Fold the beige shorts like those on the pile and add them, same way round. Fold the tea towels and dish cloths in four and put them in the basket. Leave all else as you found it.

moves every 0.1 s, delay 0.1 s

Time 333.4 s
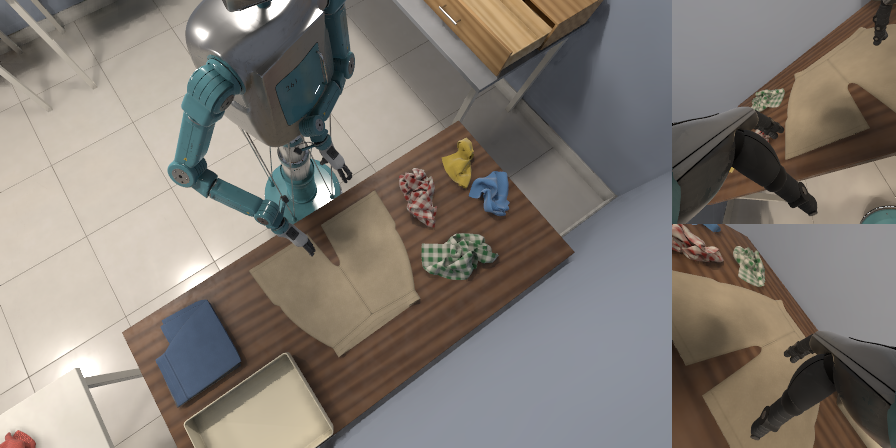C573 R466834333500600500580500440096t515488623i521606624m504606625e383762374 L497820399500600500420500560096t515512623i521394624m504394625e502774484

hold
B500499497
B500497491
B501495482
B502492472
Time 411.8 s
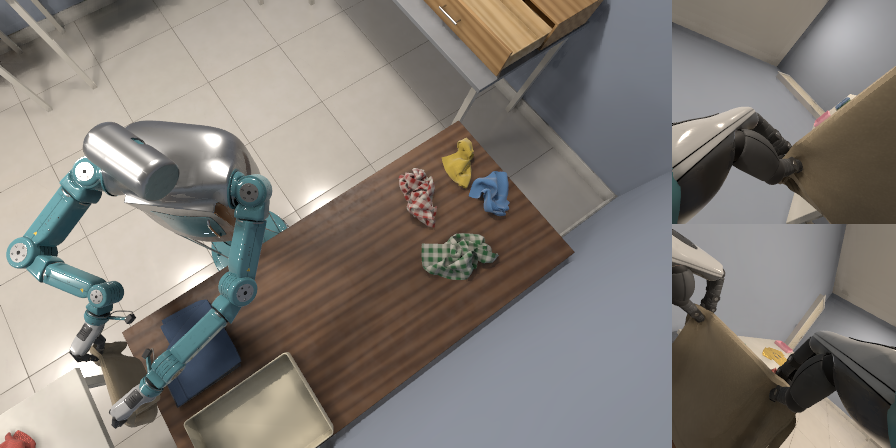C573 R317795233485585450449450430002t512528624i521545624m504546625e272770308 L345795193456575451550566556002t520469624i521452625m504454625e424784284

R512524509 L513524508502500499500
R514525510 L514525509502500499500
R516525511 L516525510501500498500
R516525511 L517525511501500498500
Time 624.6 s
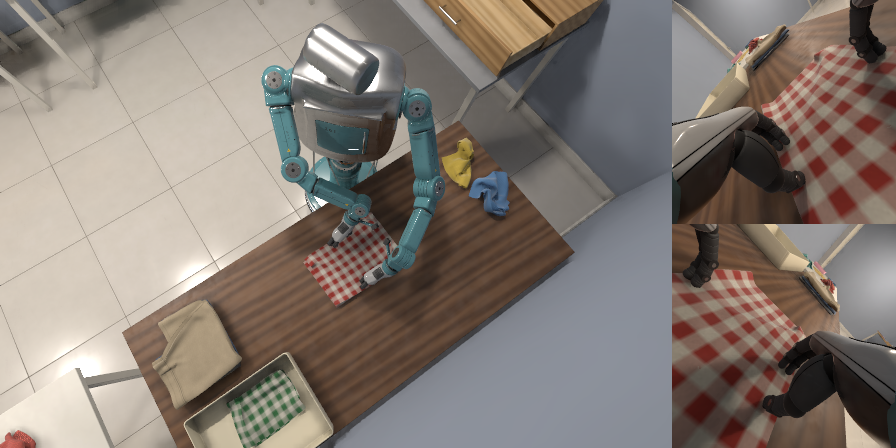C573 R505868344499600499423499436046t515516624i521578625m504577625e462805395 L534868304498600499583502556046t516484624i521423626m505423625e585815380

Rm500500501
Rt500500501 Lm499500500
hold
Li501499499
Rt500505500i500496500m500495500 Lt500495500i500506500m500505500
Li500505500
R499503500t500505500i500496501m500494500 Lm500505500
R499503500t500506500i500496501m500495500 L500504500t500495500i500506500m500505500
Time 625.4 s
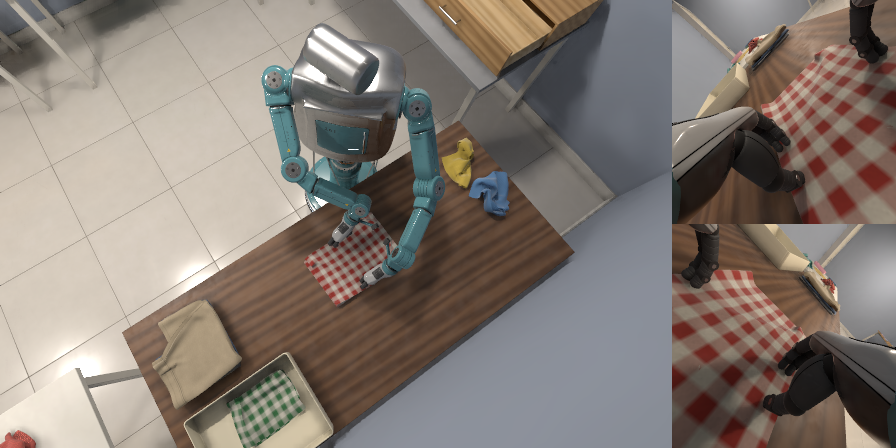C573 R505868344500600499423499436042t515517625i521575625m504574625e462805395 L534868304499600499583502556041t515482624i521427626m504426625e585815380

Ri500495500m500495500 Li500506500m500505500
R499504500t500506500i500493500m500495500 Lt500495500i500506500m500505500
Rt500507500i500493500m500495500 Lt500495500i500506500m500505500
Ri500494500m500495500 L500503500t500494500i500507500m500505500
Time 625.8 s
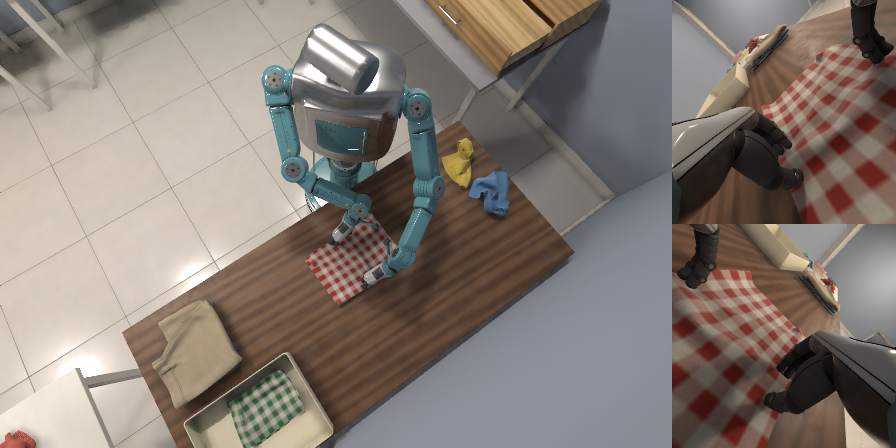C573 R505868345500600499423499436034t515520625i521569626m504569625e461805395 L534868304499600499583502556033t515480625i521432626m504432625e585815380

Rt500508500i500493500m500495500 Lt500494500i500507500m500506500
R498503499t500503499i500493499m500494499 L500504500t500494500i500507500m500506500
Ri500493500m500494500 Lt500493500i500508500m500506500
Ri500494500m500495500 Lt500493499i500508499m500506499
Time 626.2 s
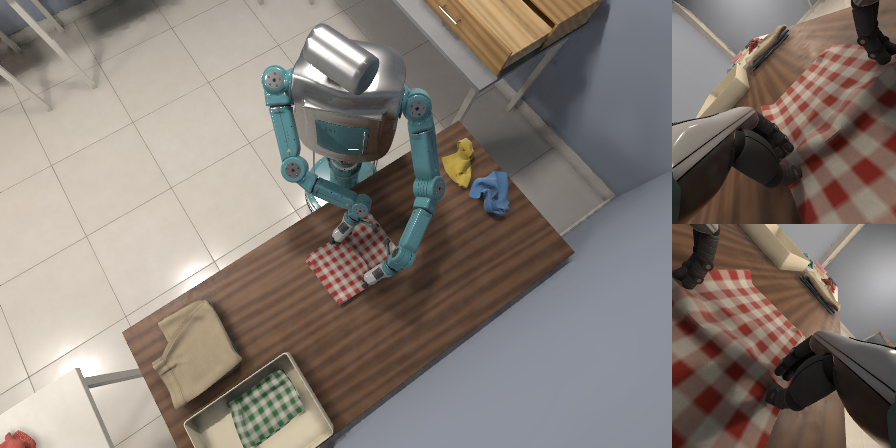C573 R505868345500600499423499436023t515525625i521561626m504563625e461805395 L534868304498600499583502556022t515475625i521439626m504438626e585815380

R499503500i500495500m500495500 Lt500493500i500509499m500506500
Ri500493500m500495500 Lt500493500i500509499m500506500
R500504500i500493499m500495500 Li500508499m500505500
Ri500492498m500495500 Lt500492499i500508498m500506500
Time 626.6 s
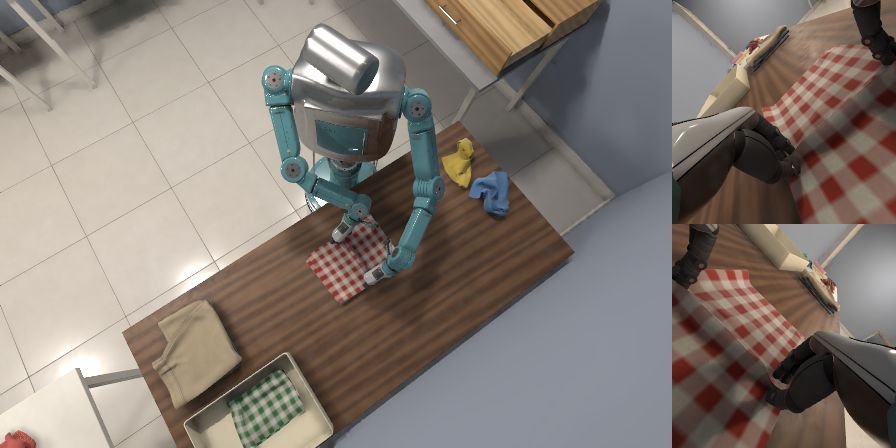C573 R505868344499600499423499436017t515525624i521555626m504557625e461805395 L534868304498600499583502556009t515469625i521446627m504445626e585815380

Ri500493498m500495500 Lt500497499m500506500
Rm500495500 L501504500t500495499i499503499m500504500
Rm500496500 Lt501485496i499507497m501504498
Rt501503500i499500500m500500501 Lt502475492i498512495m501506496
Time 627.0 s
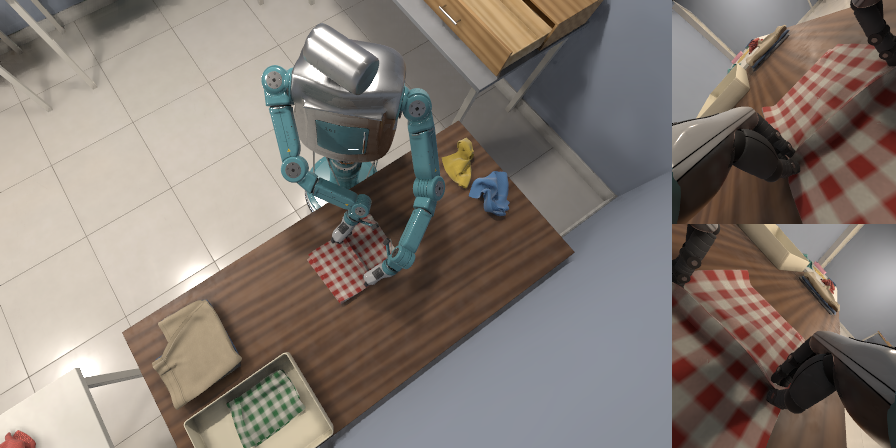C573 R505868344499600499423499436009t514525624i521548625m504551625e462805395 L534868304498600499583502556002t515468625i521452625m504450626e585815380

Rt501514498i499494498m500497499 Lt503468487i498517491m501509494
Rt502523494i498488495m500494497
Rt503528490i498484491m501492495 Li498518491
Rt503526490i497485492m501491495
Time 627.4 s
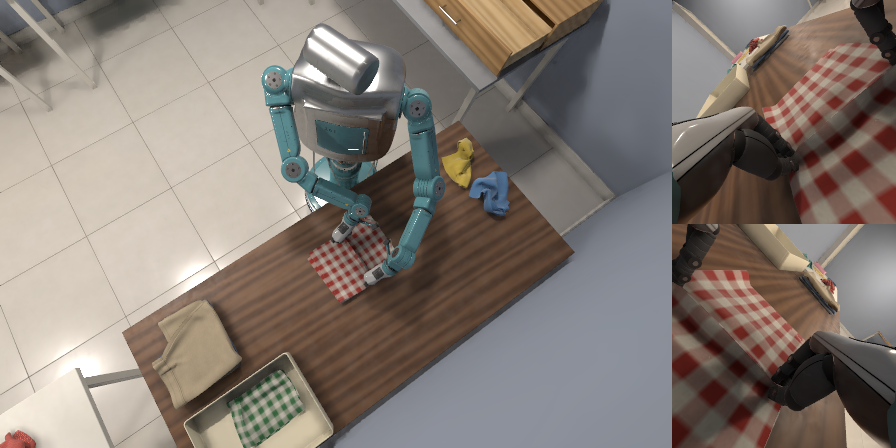C573 R505868344499600499423499436001t515531624i522545624m504548625e462805395 L534868304498600499583502556000t515465625i520452625m504450625e585815380

hold
Rt503525491
hold
hold
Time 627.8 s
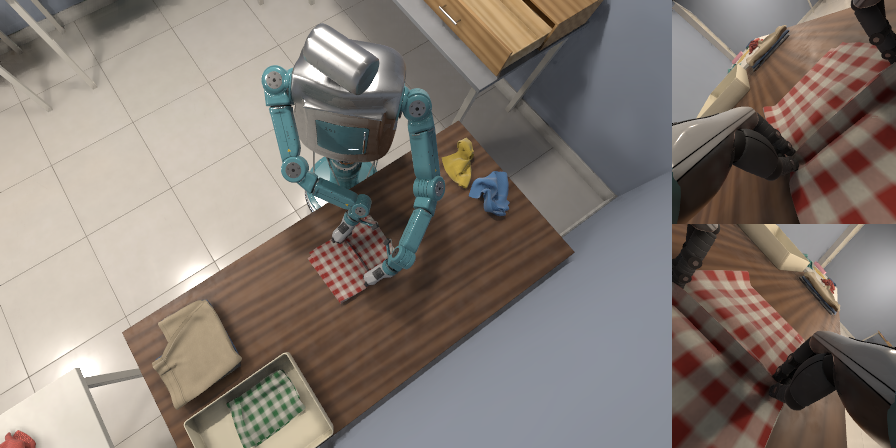C573 R505868344500600499423499436000t515532624i521546624m504548625e462805395 L534868304498600499583502556000t516465625i522452625m504451625e585815380

Rm501491496
R499504500
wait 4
R499504500
hold
hold
hold
R499503500
hold
R499504500
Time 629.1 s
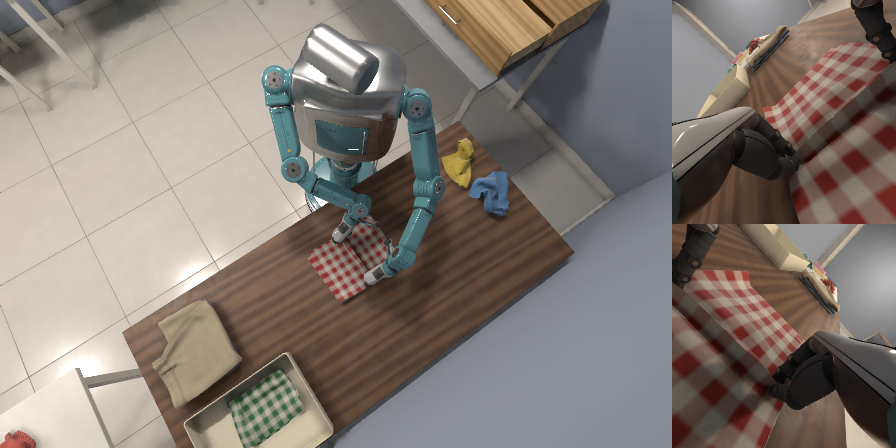C573 R505868344499600499423499436000t515532624i521546624m508547625e462805395 L534868304498600499583502556000t516465625i522452625m504451625e585815380

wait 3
R499495501500501501500 L500495501500500500500
R499484501499501502500 L500485501
R500473500498500503500 L500473500499499502500
R500466500498500503500 L501465500498499503500
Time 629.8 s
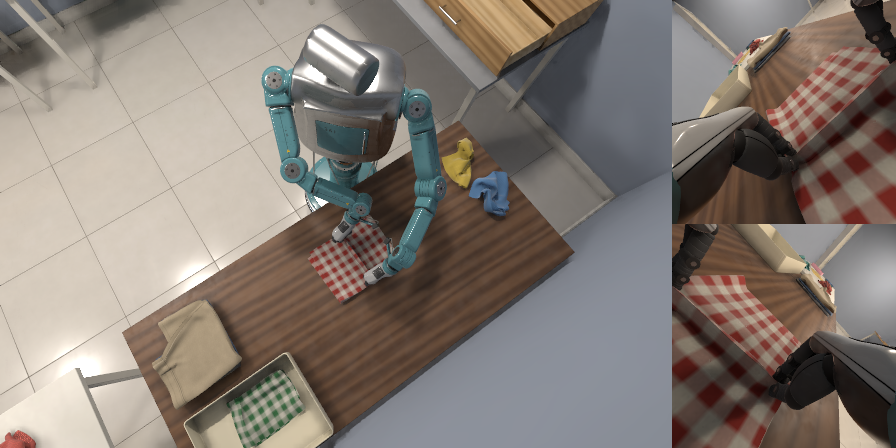C573 R505864345498600498422497437000t515532624i521546624m508547625e461804394 L534864304498600498583503556000t516464625i522452625m504453624e587815380

R501463500498500503500 L501463500498500503500
R501463500498500503500 L501463500498500503500
R501462500497499505500e501480490 L500463501498499504500
R500461500496498506500e500467486 L501463501497499506500
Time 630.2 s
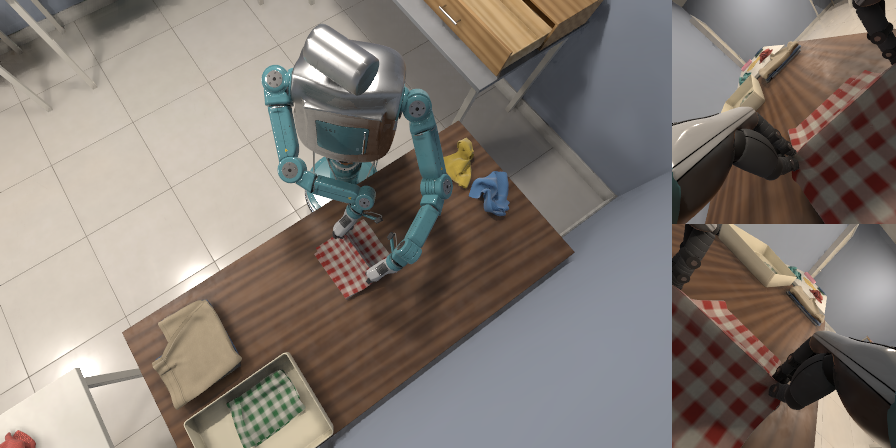C573 R505848344493600494423491437000t515532624i521546624m508547625e460799391 L534848304493600495582508556000t516464625i522452625m504453624e591812380

R499461500495498506500e500454484 L501462501495499507500
R497461500495498506500e500449486 L501461502495499507500
R496463500495497507500e501453490 L500463502495499507500
R495466499495496507500e500459494 L500466502495498507500
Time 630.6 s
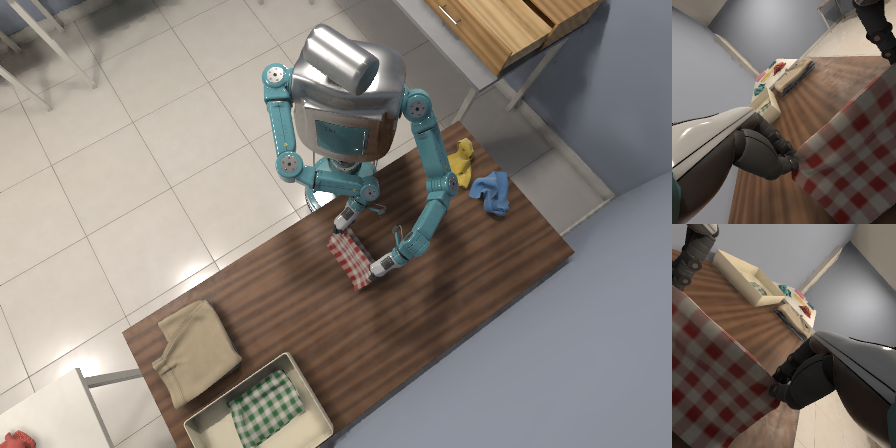C573 R504832344485598486426479435000t515532624i521546624m508547625e460782385 L534832305484598488580520557000t516464625i522452625m504453624e596810381

R492470497495494506500e493468496 L498471503496495506500
R487473496496491504500 L496473503496492505500
R480477493497488503500e470487497 L491476503497490504500
R474478489497487503500e461490499 L488478503497489504500
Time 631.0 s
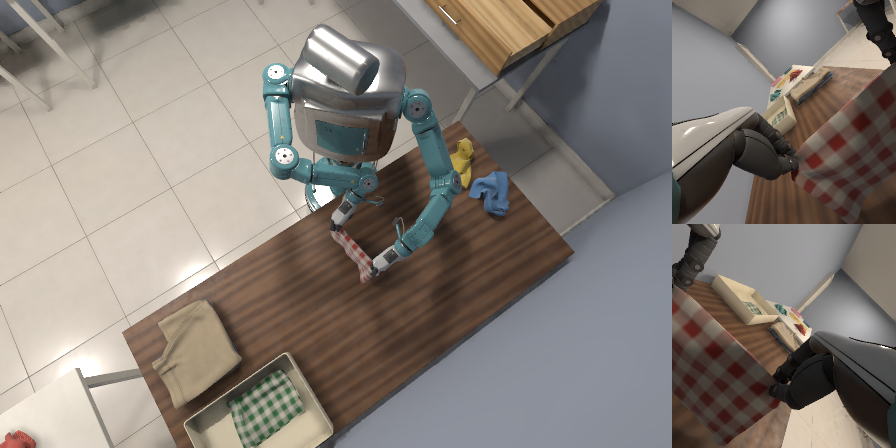C573 R499819343480595477436469430000t515532624i521546624m508547625e456768383 L533819305477595480573530562000t516464625i522451625m504453624e599809382

R469480486496487503500e459483501 L485480503496489503500
R466480485496487503500e458476504 L483481503496489503500
R466483485496487503500e458479507 L482483504497489503500
R467485484496487503500e459484510 L482485504497488503500
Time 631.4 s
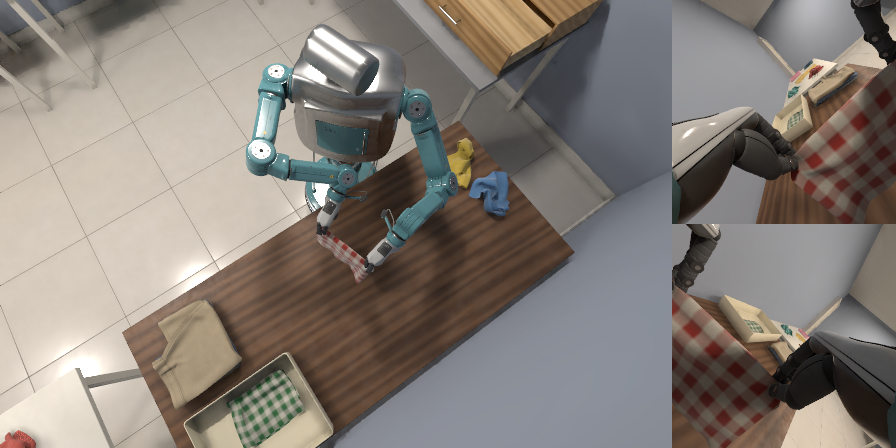C573 R486810336481593468452463421000t515532624i521546624m508547625e439761383 L526811306477593472560537571000t515464625i522452625m504452624e596811381

R469486485497487502500e458486513 L482487505497488502500
R470487485498487501500 L481488505498487501500
R470489485499486500500 L480488505498487501500
R470489484499486500500 L480489505498487501500
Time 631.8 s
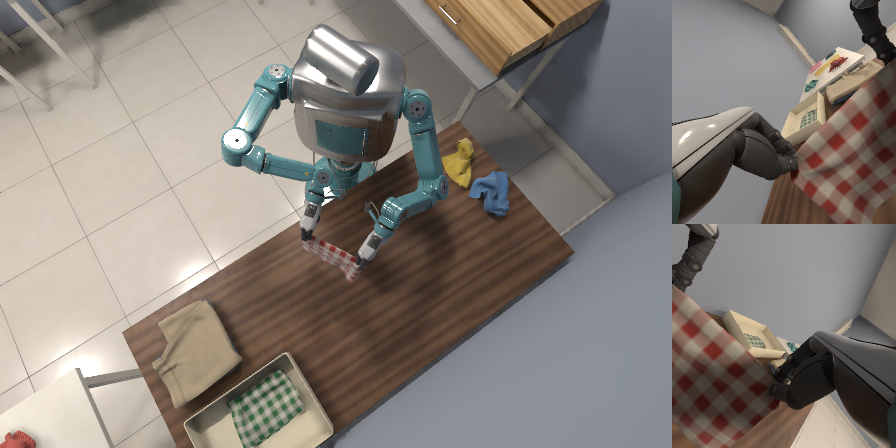C573 R473805329485591461469458415000t515532624i521546624m508547625e422755388 L518805308480591465545541579000t515464625i522452625m504452624e588813379

R470490484499486500500 L479490506499487500500
R471491484499487500500 L479491506499487500500
R476494486499489500500 L482494505499489500500
R482496489499492500500 L487497504499492500500
